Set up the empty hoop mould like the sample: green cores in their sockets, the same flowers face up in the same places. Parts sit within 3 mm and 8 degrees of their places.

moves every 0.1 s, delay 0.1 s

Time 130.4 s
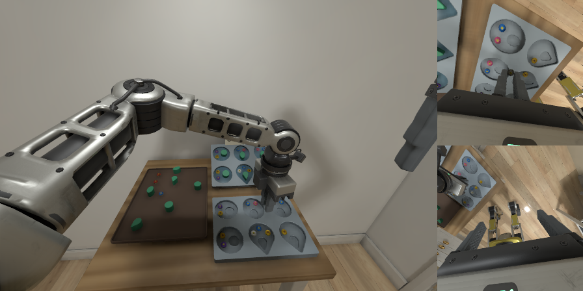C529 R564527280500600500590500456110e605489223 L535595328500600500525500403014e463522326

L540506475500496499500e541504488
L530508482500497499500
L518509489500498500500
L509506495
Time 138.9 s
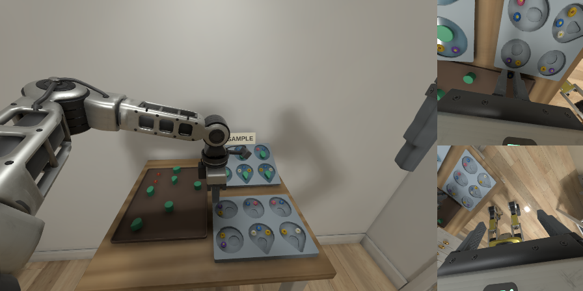C529 R564527280500600500590500456110e605489223 L500594336499600500508500400014e431521325

L553500482
L553501481e552498501
L552502481500501500500
L551504482
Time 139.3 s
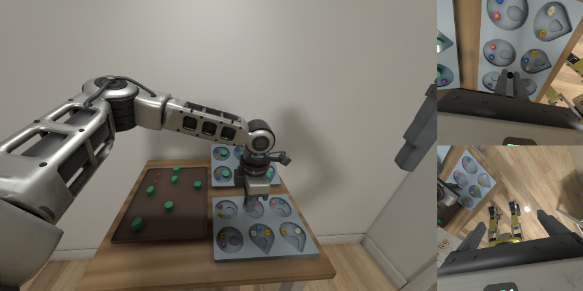C529 R564527280500600500590500456110e605489223 L523594328500600499507499400014e453521327

L550506483500501499500
L542508486
L529509490
L516508495
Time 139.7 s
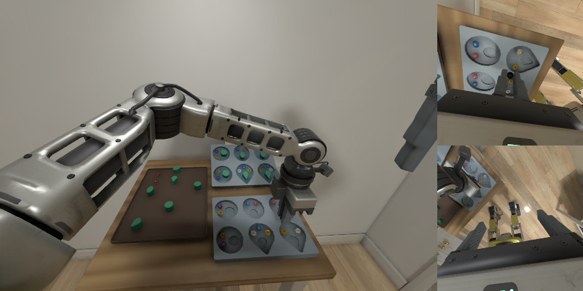C529 R564527280500600500590500456110e605489223 L544597320499600499506499400014e474524324

L506504498
hold
hold
hold
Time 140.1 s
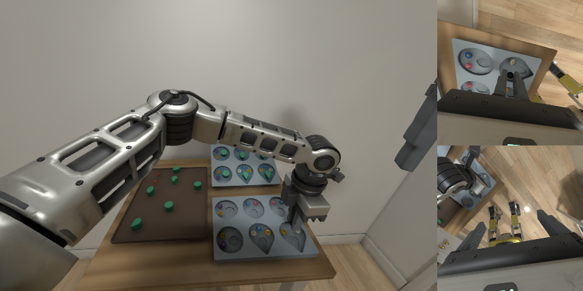C529 R564527280500600500590500456110e605489223 L548599319500600500506500400014e478526323

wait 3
L501506501e503500499
L501512501
L501514500
L501514500
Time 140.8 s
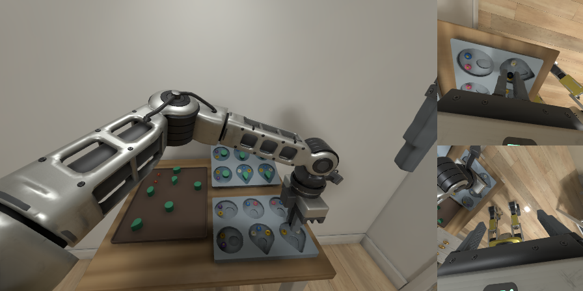C529 R564527280500600500590500456110e605489223 L548601319500600500506500400014e479527323

L500510500
L500506500
L500503500
hold
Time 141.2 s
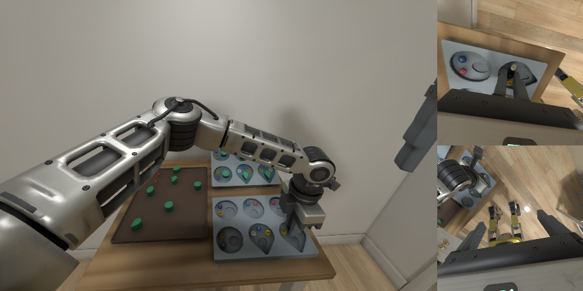C529 R564528280500600500590500456110e605489223 L548606319500600500506500400014e479529323

hold
L500500500500500500510
L500500500500500500503
L500498500
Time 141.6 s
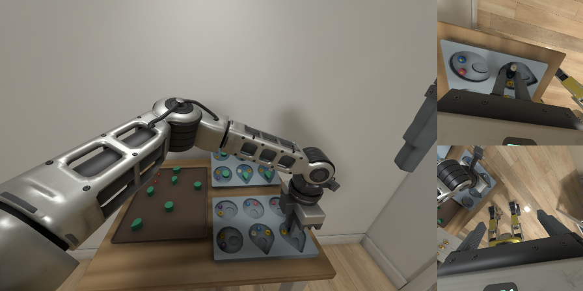C529 R564528280500600500590500456110e605489223 L548606319500600500506500400024e479529323

L500493500
L500492500
L500495500
hold
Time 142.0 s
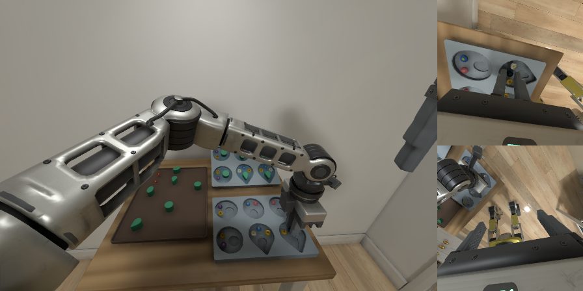C529 R564527280500600500590500456110e605489223 L548604319500600500506500400017e479528323

hold
hold
L500501500500500500483
hold
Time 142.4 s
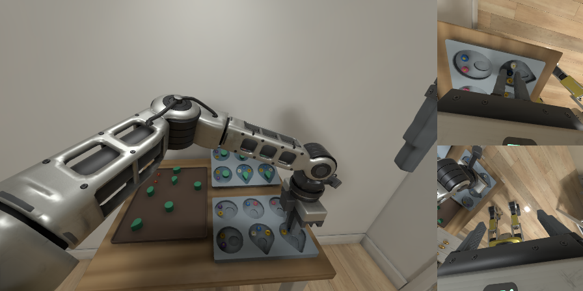C529 R564527280500600500590500456110e605489223 L548603319500600500506500400016e479528323

hold
hold
L500499497
L500498493
L500499489
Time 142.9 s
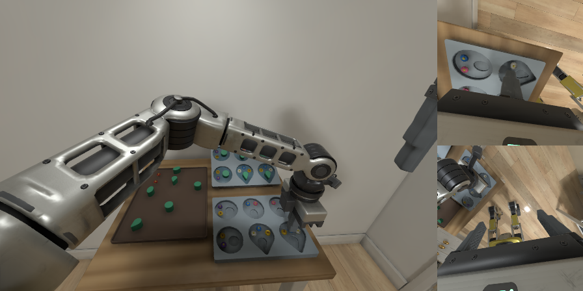C529 R564528280500600500590500456110e605489223 L548604319500600500506500400000e479528323

L499501488
L500503491
L500506496
L500507501
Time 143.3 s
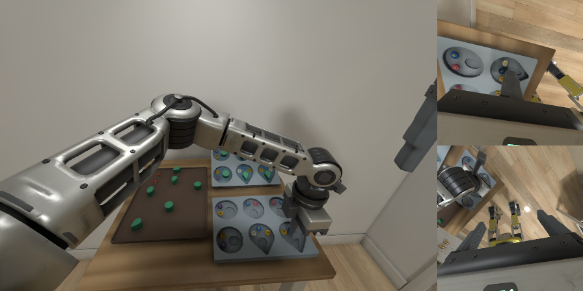C529 R564527280500600500590500456110e605489223 L548604314500600500506500400000e479528323

L500505506
L499502508e500499500
L499501508
L500500505
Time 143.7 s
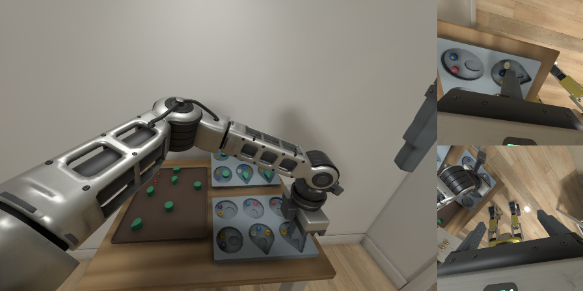C529 R564527280500600500590500456110e605489223 L548606316500600500506500400000e480529323

L500500502
L500497500
L500492498
L500491498
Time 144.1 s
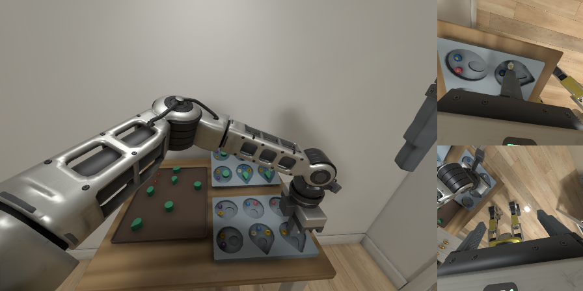C529 R564527280500600500590500456110e605489223 L548605317500600500506500400000e479528323

hold
hold
hold
L497495501500500500537
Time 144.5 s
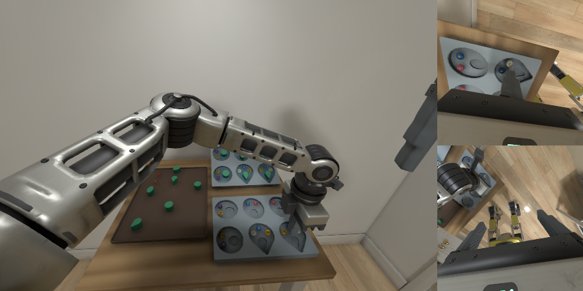C529 R564527280500600500590500456110e605489223 L548603317500600500506500400000e479527323

L493489504
L482486512
L471485520
L463486525e463488508
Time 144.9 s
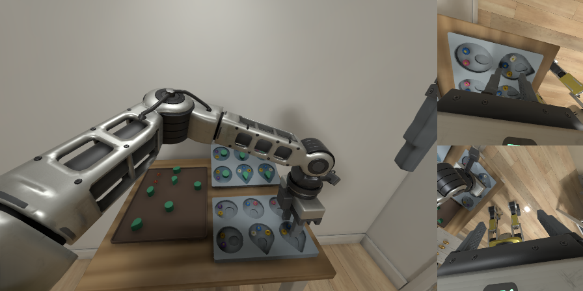C529 R564527280500600500590500456110e605489223 L544599319500600500506500400037e474525324

L458489527
L456493528
L456495529
L456496529e460497500
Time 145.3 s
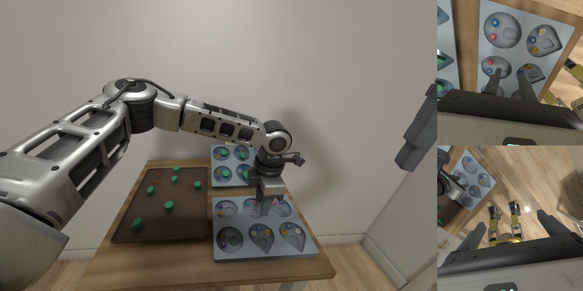C529 R564527280500600500590500456110e605489223 L527594331501600500506500400037e457522327

L457496529
L457498529
L456500529
L456501529
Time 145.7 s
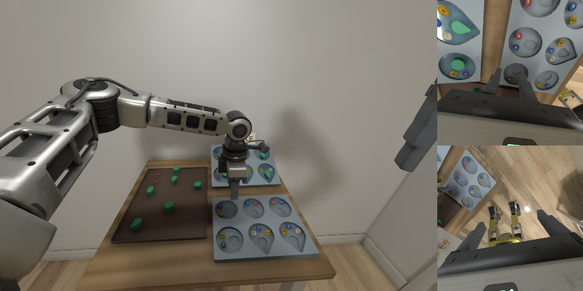C529 R564527280500600500590500456110e605489223 L508593343501600500506499400037e439522327

L456502528e471503493
L458504527e475504493
L462506525e480505494
L472509519
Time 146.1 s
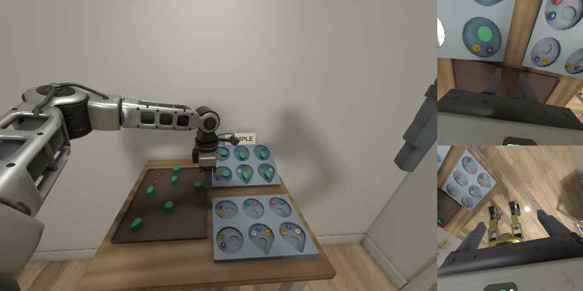C529 R564528280500600500590500456110e605489223 L489594356500600499506499400037e426524324

L483510512
L492507505
hold
hold
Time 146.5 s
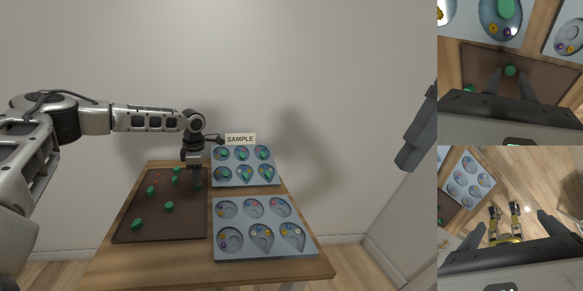C529 R564528280500600500590500456110e605489223 L480598361500600499506499400037e422527322

L501500500
hold
hold
hold
L500505500
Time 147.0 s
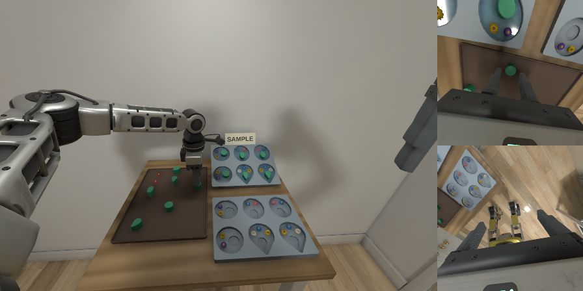C529 R564528280500600500590500456110e605489223 L480598361500600500506500400037e422527322

L501510500
L501512500
L500511500
L499508500
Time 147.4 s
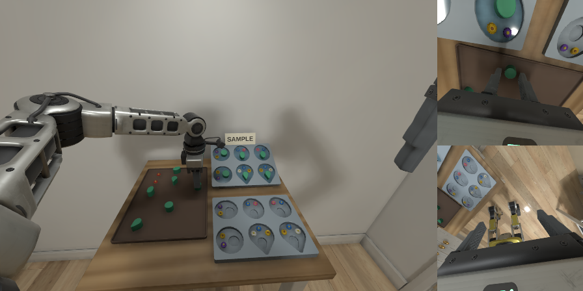C529 R564528280500600500590500456110e605489223 L481601361500600500506500400037e422528323

L500505500
hold
hold
L500500500
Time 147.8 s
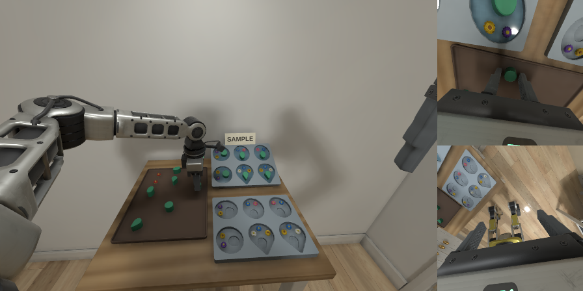C529 R564528280500600500590500456110e605489223 L481604361500600500506500400037e423529323

hold
L500500500500500500484
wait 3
L500499500
L500495500500500500495
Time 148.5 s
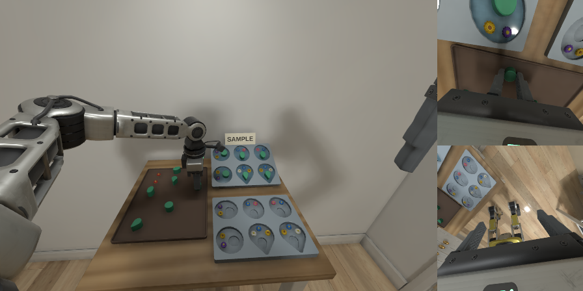C529 R564528280500600500590500456110e605489223 L481604361500600500506500400025e423529323

L501489500
L505485496
L510483491
L520484481e507489501
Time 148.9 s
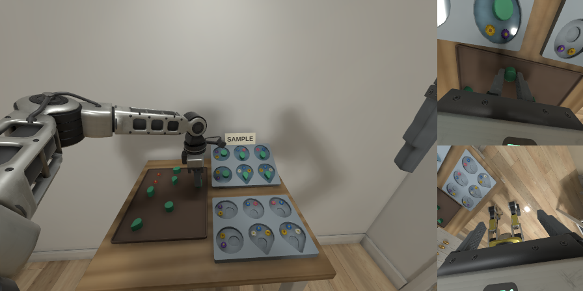C529 R564528280500600500590500456110e605489223 L482599360500600500506500400024e422528323

L530487473500499500500e513488503
L535491468e519491505
L536495466500499500500e523494506
L535500467e525495506
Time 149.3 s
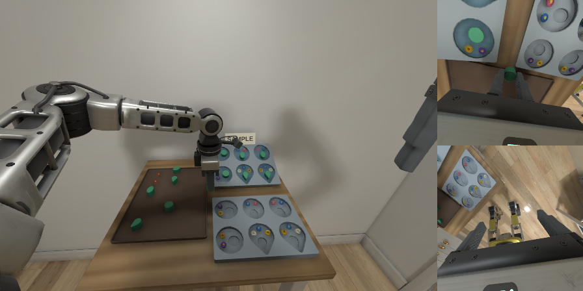C529 R564527280500600500590500456110e605489223 L495594348500600500507500400024e427523324

L532504470500499500500
L524507478
L515509487
L506507494
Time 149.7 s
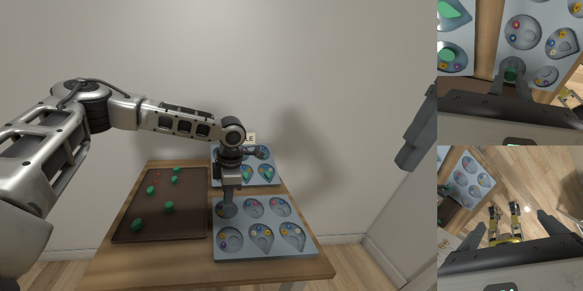C529 R564527280500600500590500456110e605489223 L507595337499600500508500400024e437522326

hold
hold
L500500500
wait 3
L501506500
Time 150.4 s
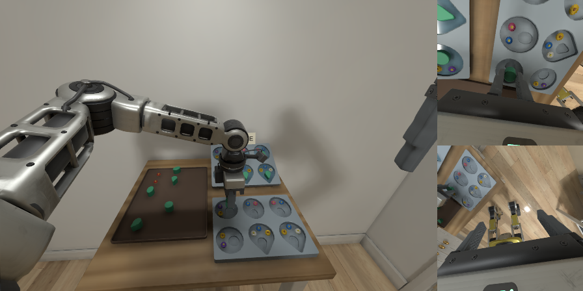C529 R564527280500600500590500456110e605489223 L508597336500600500508500400024e439523327

L501512500
L500514500
L500513500
L500510500
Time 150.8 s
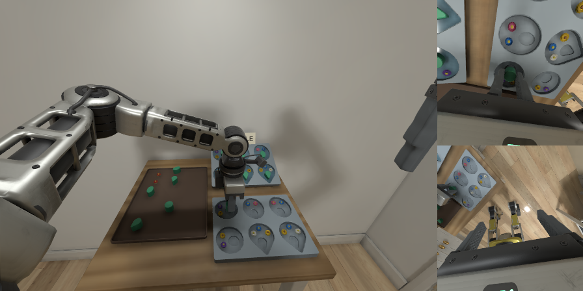C529 R564527280500600500590500456110e605489223 L508601336500600500508500400024e440525327

L501507500
hold
L500501500
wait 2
L500501500500500500512
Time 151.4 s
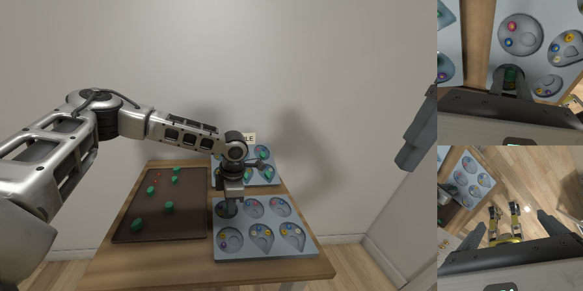C529 R564527280500600500590500456110e605489223 L508604336500600500508500400024e440526328

hold
hold
hold
L500495500
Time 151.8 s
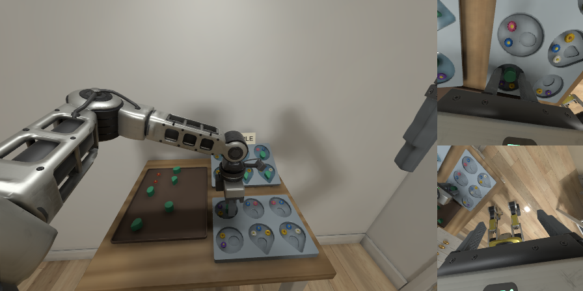C529 R564527280500600500590500456110e605489223 L508604336500600500508500400036e440526327

L500488500
L497483500
L491482500e488488496
L480483501
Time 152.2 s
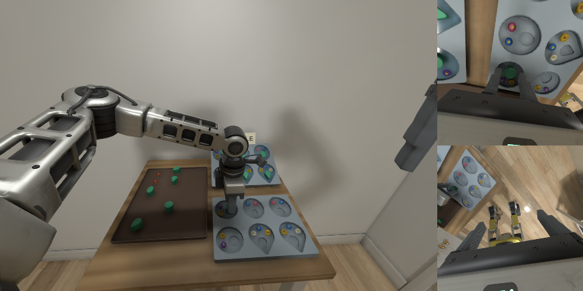C529 R564527280500600500590500456110e605489223 L508600336500600500508500400036e439525327

L466484502
L456488502
L451492502
L449497502
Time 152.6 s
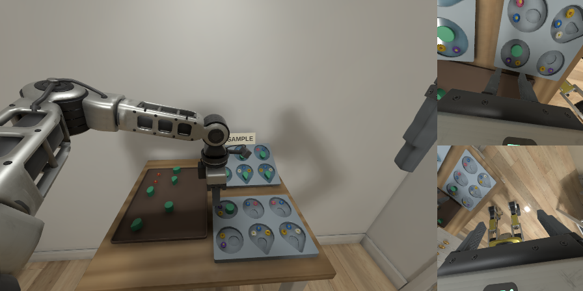C529 R564527280500600500590500456110e605489223 L494593337500600500508500400036e425522323

L449501502e455507476
L451504502
L454507502
L463510501
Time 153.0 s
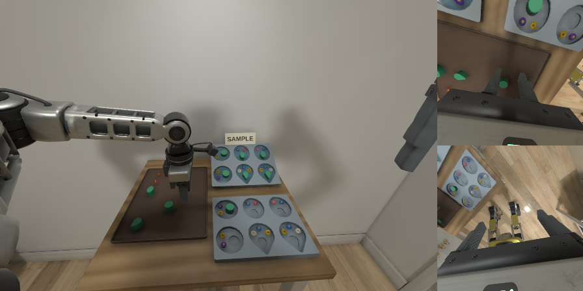C529 R564527280500600500590500456110e605489223 L473593338500600500508500400036e406525313

L476512501
L488510501
hold
L499501500
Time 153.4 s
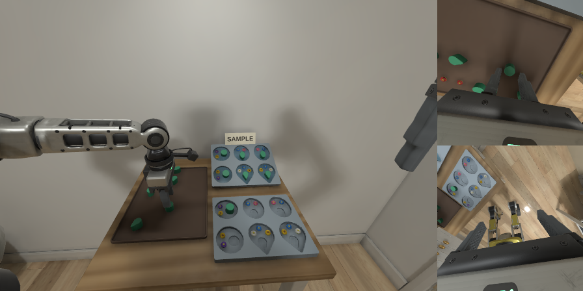C529 R564527280500600500590500456110e605489223 L461597338500600500508500400036e397530306

hold
hold
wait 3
L500505500
L499510500
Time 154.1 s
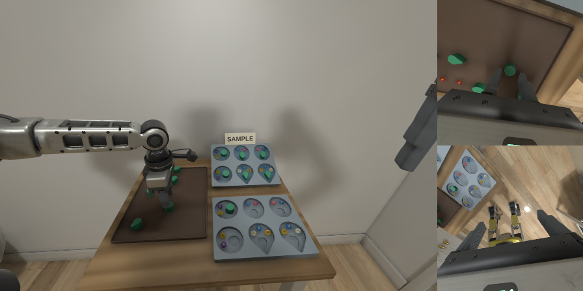C529 R564527280500600500590500456110e605489223 L461598338500600500508500400036e397530306

L499512500
L500511500
L500508500
L500505501
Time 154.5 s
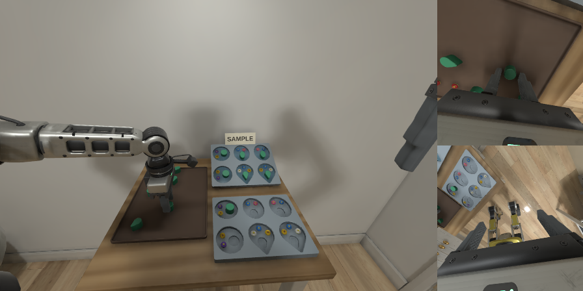C529 R564527280500600500590500456110e605489223 L461602338500600500508500400036e398531307

hold
L500501500
hold
hold
L500500499500500500484
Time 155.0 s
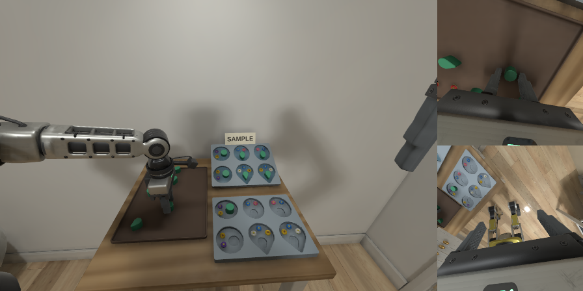C529 R564527280500600500590500456110e605489223 L461603338500600500508500400036e398531307

hold
L500500500
hold
L500497501
L500492501500500500495
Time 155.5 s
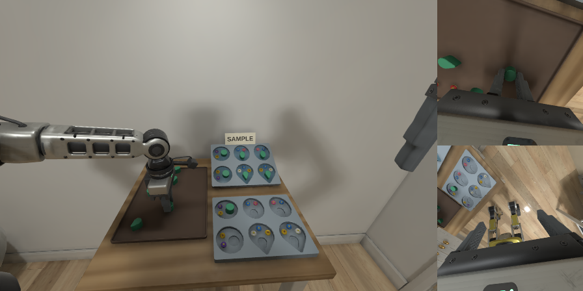C529 R564527280500600500590500456110e605489223 L461603338500600500508500400025e398531307

L503486499
L510482495
L522481489e510489509
L535482481e522484517
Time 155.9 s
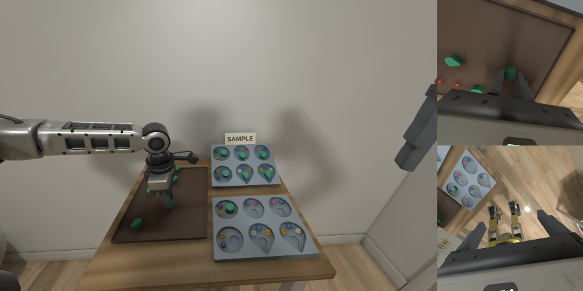C529 R564527280500600500590500456110e605489223 L462598337500600500508500400025e398530307

L545486476499501500500e530482522
L549491474e537484524
L550495474e543486524
L550499473e547487522
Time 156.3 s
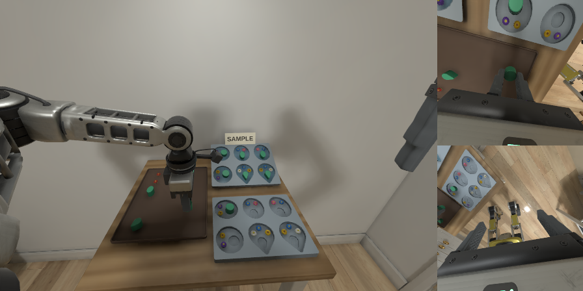C529 R564527280500600500590500456110e605489223 L480592328499600500507500400025e411523316

L549502474
L548506475
L540509479
L526512486
